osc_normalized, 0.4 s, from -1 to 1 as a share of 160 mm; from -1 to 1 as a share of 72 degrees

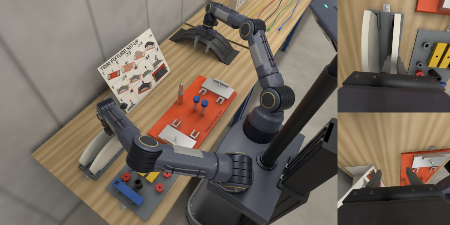R 575 -438 161, -1 43 -90, -100 0 1, 70. L 592 284 96, 0 0 -100, -100 0 0, 15. Base. Camera 62 595 1046, 35 -48 -80, -81 -58 -1

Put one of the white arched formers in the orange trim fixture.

[0.003, 0.002, 0.000, 0.000, 0.000, 0.000, -0.27, 0.002, 0.004, 0.111, 0.000, 0.002, 0.000, 1.00, 0.000, 0.000, 0.000]
